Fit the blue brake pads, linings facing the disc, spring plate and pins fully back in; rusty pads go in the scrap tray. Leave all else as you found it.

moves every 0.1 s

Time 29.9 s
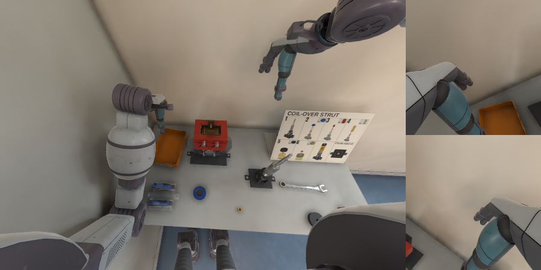C558 R556574352500600499493501600119t521486652i530630654m506630655e651482266 L451626355500600500508500400119t521513652i530370654m506370654e428652253

hold
B498499501
B494496505
B488491510
B482485515
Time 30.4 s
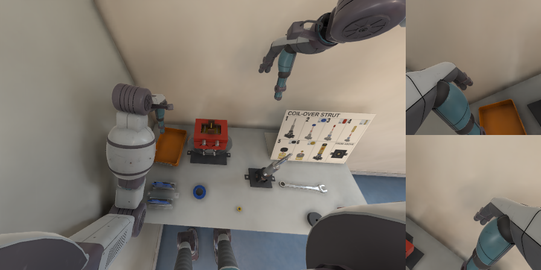C558 R556574352500600499493501600119t521486652i530630654m506630655e652482265 L452626354500600500508500400119t521513652i530370654m506370654e429652252

B475480519
B470476524
B464472528
B460469532
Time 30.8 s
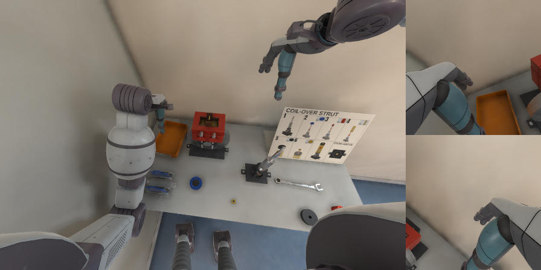C558 R556574352500600499493501600119t521486652i530630654m506630655e651482265 L451626354500600500508500400119t521513652i530370654m506370654e428652253

B456466535
B454463538
B451460540
B449458541
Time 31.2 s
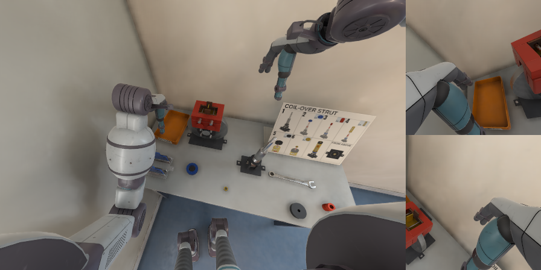C558 R556574352500600499493501600119t521486652i530630654m506630655e651482266 L452626355500600500508500400119t521513652i530370654m506370654e428652253

B447457542
B447457543
B447457543
B448458542
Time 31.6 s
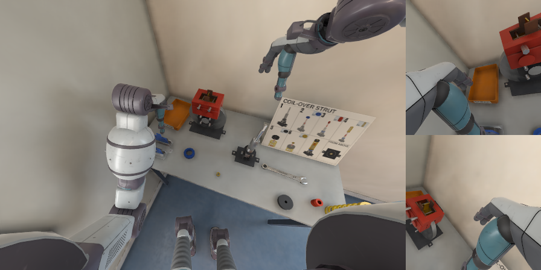C558 R556574352500600499493501600119t521486652i530630654m506630655e651482266 L451626355500600500508500400119t521513652i530370654m506370654e428652254

B450459540
B453462538
B456464536
B459468533
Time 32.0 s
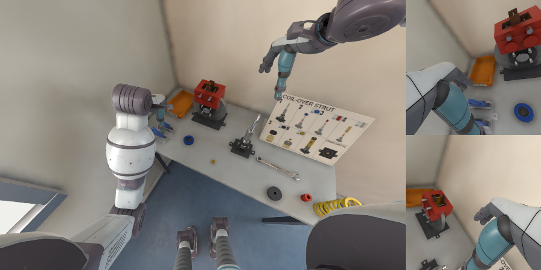C558 R556574352500600499493501600119t521486652i530630654m506630655e652482266 L451626355500600500508500400119t521513652i530370654m506370654e429652251

B463471529
B469476525
B474480521
B480484516
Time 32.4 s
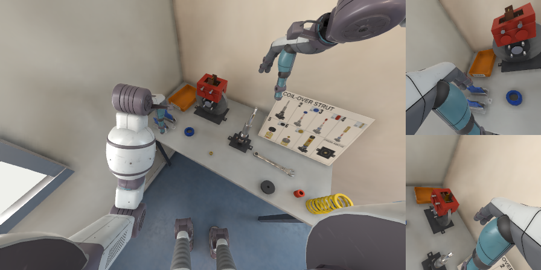C558 R556574352500600500493500600119t521486652i530630654m506630655e651482266 L451626355500600500508500400119t521513652i530370654m506370654e428652252

B486489511
B492494506
hold
hold
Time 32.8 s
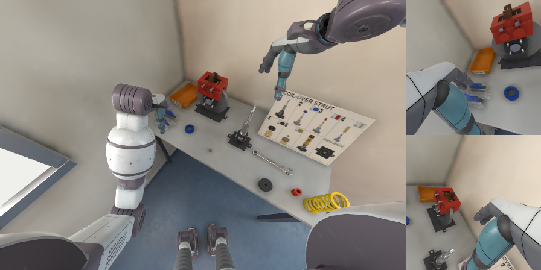C558 R556574352500600499493501600119t521486652i530630654m506630655e651482266 L451626355500600500508500400119t521513652i530370654m506370654e427652254

hold
hold
hold
hold
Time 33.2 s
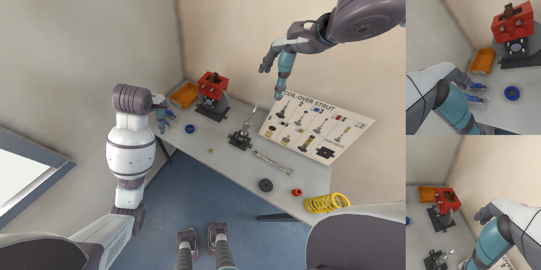C558 R556574352500600499493501600119t521486652i530630654m506630655e651482265 L451626355500600500508500400119t521513652i530370654m506370654e428652253

Rm500499500
Ri497500500m500482500
Ri494500500m500450485
Ri493500499m502433457
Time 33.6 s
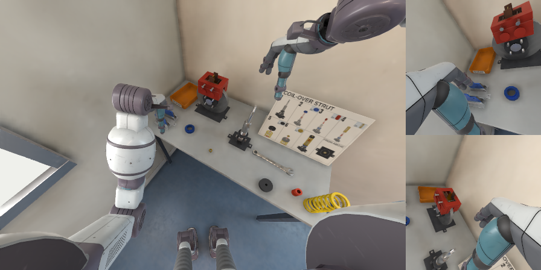C558 R556574352500600499493501600118t521486652i528629654m506620655e651482266 L451626355500600500508500400119t521513652i530370654m506370654e428652253

Ri494500499m503446442
Rm503474455
Ri499500500
Rm500498493
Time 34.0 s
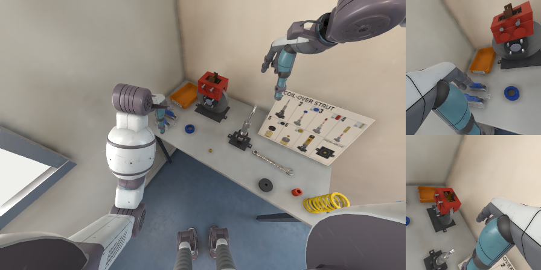C558 R556574352500600499493501600085t521486652i521629653m509555595e651482266 L451626355500600500508500400119t521513652i530370654m506370654e428652253

hold
Rm500500499 Lm500501500
Li498500500m500515501
Li495500500m500553484
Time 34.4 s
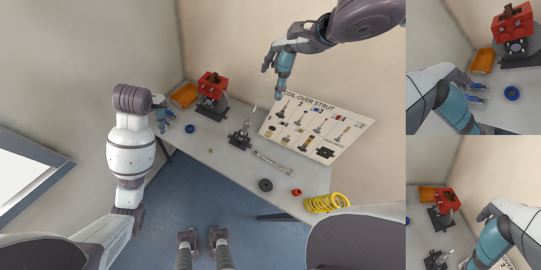C558 R556574352500600499493501600085t521486652i522629653m509554593e651482266 L451626355500600500508500400119t521514652i530370654m506373655e428652253

Li493500499m502570455
Li494500499m503555446
Lm502524459
Lm501506482
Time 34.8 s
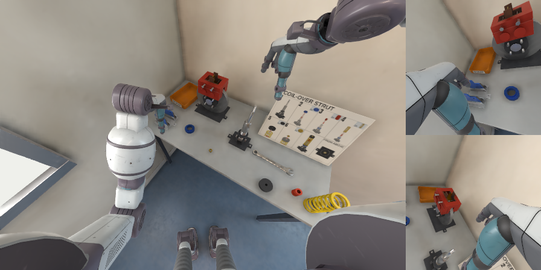C558 R556574352500600499493501600085t521486652i522629653m509554593e651482266 L451626355500600500508500400086t521514652i522371653m508444603e428652253

Lm500502492
Lm500500494
R498501502500499500500t500503501i500491502 L498500501t500497501i499510502
R495504505501497499500t500506502i500487502 L493500504t500494501i499514502e488497502
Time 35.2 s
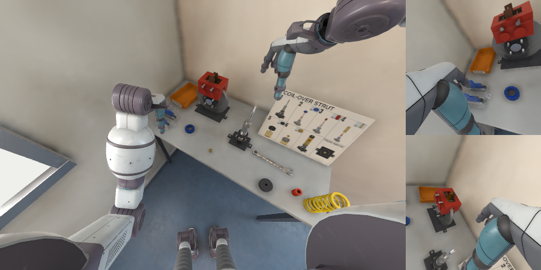C558 R556574352500600499492501600081t522487652i522624654m509554593e651482266 L451626355500600500508500400081t522513652i521376654m508445593e428652253

R488508511502494497500t500509501i500485501 L486500509t500491501i500515501e474493505
R479514519504490496500t500511501i500488500 L478501514t500490500i500512500e469491507
R471519525505486495500t500511500i500490500 L475501515t500489500i500511500
R468523528506484494500t500510500i500490500 L479501513t500489500i500511500
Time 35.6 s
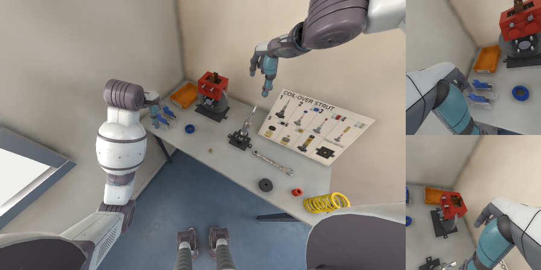C558 R548580360506600505477496597060t522501654i522608655m509554593e644478276 L443626360500600500508500400060t522499653i521393654m508445593e418649256

R467522530507483494500t500510500i500489500 L488499508t500489500i500511500
R468522529507483494500t500510500i500489500 L495500503t500489500i500511500
R468522529507482494500t500510500i500489500 Lt500489500i501511500
R468522529507482494500t500510500i501489500e478517540 Lt500488500i501511500
